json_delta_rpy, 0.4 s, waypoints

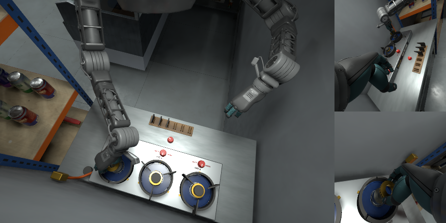R 645 -230 177, 0 0 -100, 41 -91 0, 49, tips 15 15 124, 24 78 125, 6 79 125, -10 44 55. L 486 286 313, 3 8 -100, -52 85 5, 36, tips 15 -22 124, 24 -72 126, 7 -72 126, -10 -40 66. Base. Camera 744 -35 917, -41 7 -91, 8 100 4

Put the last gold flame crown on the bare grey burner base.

{"right": {"position": {"x": -0.3, "y": -0.1, "z": -30.2}, "rotation": {"roll": -0.1, "pitch": 0.1, "yaw": 0.3}, "grip": 0.35, "thumb": {"thumb_x": 2.8, "thumb_y": 35.5, "thumb_z": -9.7}, "index": {"index_x": -2.3, "index_y": -19.7, "index_z": -4.0}, "middle": {"middle_x": -0.7, "middle_y": -18.4, "middle_z": -5.2}, "ring": {"ring_x": 0.0, "ring_y": 0.1, "ring_z": 0.0}}, "left": {"position": {"x": 0.2, "y": 0.0, "z": 0.2}, "thumb": {"thumb_x": 0.0, "thumb_y": 0.7, "thumb_z": 0.0}, "index": {"index_x": 0.0, "index_y": -0.1, "index_z": 0.0}, "middle": {"middle_x": 0.0, "middle_y": -0.1, "middle_z": 0.0}, "ring": {"ring_x": 0.0, "ring_y": 0.0, "ring_z": 0.1}}}
